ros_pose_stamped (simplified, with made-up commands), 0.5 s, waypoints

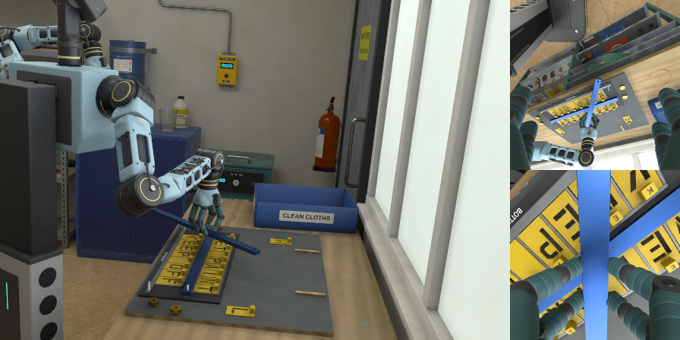R 269 -356 92, 0 0 -100, 98 -17 0, 17, tips 19 -17 130, 19 17 131, -19 17 130, -19 -16 131. L 300 139 445, -1 -34 -94, 100 0 0, 112, tips 19 66 131, 19 -66 131, -19 -66 131, -19 66 131. Base. Camera -946 -1270 652, 83 51 -23, 54 -84 7
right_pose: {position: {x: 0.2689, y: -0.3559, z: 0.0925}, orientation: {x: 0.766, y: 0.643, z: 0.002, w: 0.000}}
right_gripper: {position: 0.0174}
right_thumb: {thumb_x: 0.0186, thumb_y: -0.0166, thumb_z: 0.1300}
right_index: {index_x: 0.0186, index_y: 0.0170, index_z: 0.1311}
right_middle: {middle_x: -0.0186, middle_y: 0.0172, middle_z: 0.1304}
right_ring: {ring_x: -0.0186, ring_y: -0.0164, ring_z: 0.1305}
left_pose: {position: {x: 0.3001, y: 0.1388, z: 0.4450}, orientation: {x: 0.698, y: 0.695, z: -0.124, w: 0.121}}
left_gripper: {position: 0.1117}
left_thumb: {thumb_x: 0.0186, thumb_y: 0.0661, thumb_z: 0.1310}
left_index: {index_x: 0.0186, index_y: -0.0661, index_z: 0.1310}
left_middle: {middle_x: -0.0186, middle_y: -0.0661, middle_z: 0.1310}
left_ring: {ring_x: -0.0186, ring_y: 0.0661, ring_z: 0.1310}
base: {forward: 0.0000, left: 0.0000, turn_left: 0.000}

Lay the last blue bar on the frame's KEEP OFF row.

right_pose: {position: {x: 0.2694, y: -0.3550, z: 0.0937}, orientation: {x: 0.766, y: 0.643, z: 0.002, w: 0.000}}
right_gripper: {position: 0.0025}
right_thumb: {thumb_x: 0.0186, thumb_y: 0.0044, thumb_z: 0.1208}
right_index: {index_x: 0.0186, index_y: -0.0183, index_z: 0.1103}
right_middle: {middle_x: -0.0186, middle_y: -0.0161, middle_z: 0.1118}
right_ring: {ring_x: -0.0186, ring_y: 0.0167, ring_z: 0.1111}
left_pose: {position: {x: 0.3008, y: 0.1402, z: 0.4446}, orientation: {x: 0.697, y: 0.695, z: -0.125, w: 0.120}}
base: {forward: 0.0613, left: 0.0550, turn_left: -0.258}
